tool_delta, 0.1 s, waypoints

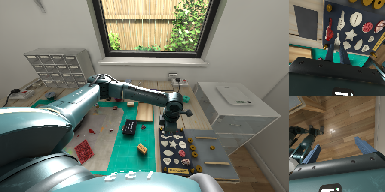R 518 334 -87, -1 100 -2, 99 1 -17, 110. L 111 481 288, -2 100 0, -8 0 -100, 19. Base. Head 28 40. Camera 547, 0 64 77, 100 0 0

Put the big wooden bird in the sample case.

R500499500 L501503527500500501494 B500500500 E499500
